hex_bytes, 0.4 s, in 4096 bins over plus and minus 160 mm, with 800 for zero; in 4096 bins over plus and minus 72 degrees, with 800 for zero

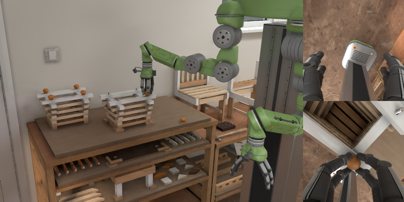R -22 542 1735, 0 100 0, 33 0 95, 8, tips 19 -10 148, 18 15 147, -18 11 148, -18 -13 147. L 401 681 1046, 0 100 0, -77 0 64, 126, tips 18 74 147, 18 -74 147, -18 -74 147, -18 74 147. Base. Camera 770, 0 33 95, 100 -1 0

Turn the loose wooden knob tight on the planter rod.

804803805807804CC0FFF7FD8A979B8006E478280071C76580091D773800800800800800800000800800800800800800800800800800800800800800800
